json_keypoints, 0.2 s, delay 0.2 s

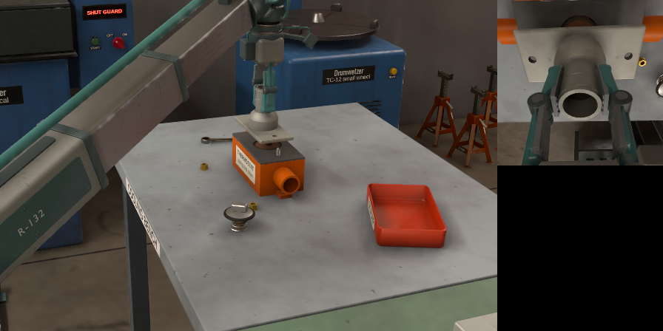R 692 481 167, 0 0 -100, 3 -100 0, 32. Base. Camera 197 -816 635, 31 86 -40, 94 -33 2
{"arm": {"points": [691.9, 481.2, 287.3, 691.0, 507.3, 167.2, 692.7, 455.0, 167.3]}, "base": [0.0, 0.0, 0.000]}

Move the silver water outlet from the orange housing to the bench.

{"arm": {"points": [597.2, 471.4, 267.1, 595.9, 481.9, 147.1, 599.1, 460.9, 147.1]}}
